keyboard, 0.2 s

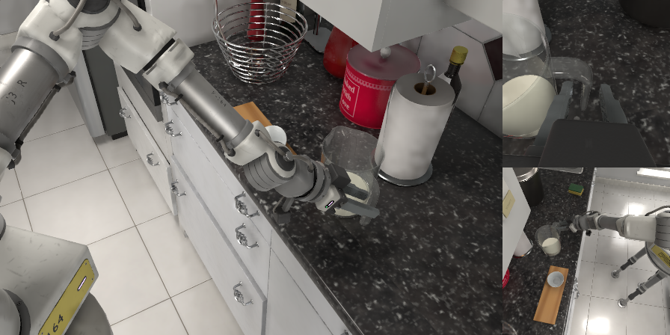R 219 652 565, 76 61 22, 26 3 -97, 32. Camera 1649, 1 71 71, 100 -1 0

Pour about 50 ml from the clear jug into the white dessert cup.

> d9 f7 w2
